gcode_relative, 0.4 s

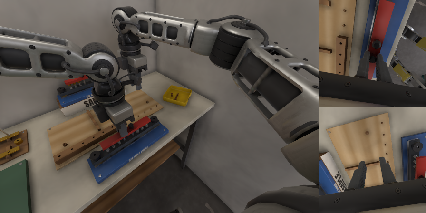R 545 -96 124, 0 0 -100, -94 -33 0, 30. L 378 -8 81, 0 0 -100, -94 -33 0, 15. Base. Camera 117 -30 386, 70 -27 -66, -36 -93 0

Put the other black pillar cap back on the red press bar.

T2 G91 G1 X-0.2 Y-0.1 Z11.6 A0.0 B0.0 C0.0 S0.1
